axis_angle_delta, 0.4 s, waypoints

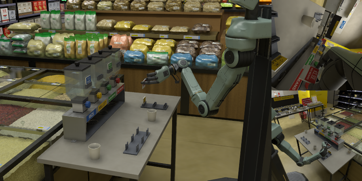R 416 -498 896, 81 -52 -28, 54 84 0, 31, tips 20 21 148, 19 89 150, 8 54 76, -13 50 68. Base. Camera 1031 1436 1512, -26 -91 -32, -96 28 -1

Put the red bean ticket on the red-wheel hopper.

position: 5.9 -2.4 7.3; rotation: -0.49 -0.87 0.03 3.6; gripper: 1.6; thumb: 0.1 1.3 -0.2; index: 0.2 -1.4 -0.2; middle: 0.0 -0.1 0.1; ring: 0.0 0.1 0.0
base: 0.0 0.0 0.0
